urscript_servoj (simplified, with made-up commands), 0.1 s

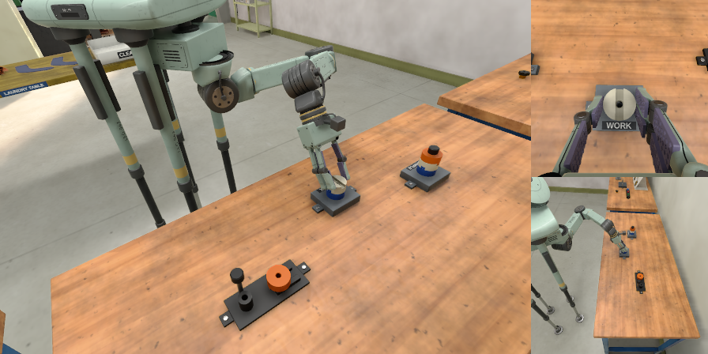R joints -48 93 73 135 103 81 -55, 646 -185 71, 46 -31 -83, -56 -83 0, 46. Torso joints 618. Camera 723 -723 519, -34 69 -63, 92 39 -7
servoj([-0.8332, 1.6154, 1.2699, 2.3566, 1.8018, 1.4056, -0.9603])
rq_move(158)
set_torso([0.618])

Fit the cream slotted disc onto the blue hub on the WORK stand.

servoj([-0.8335, 1.6144, 1.2725, 2.3571, 1.8040, 1.4044, -0.9606])
rq_move(128)
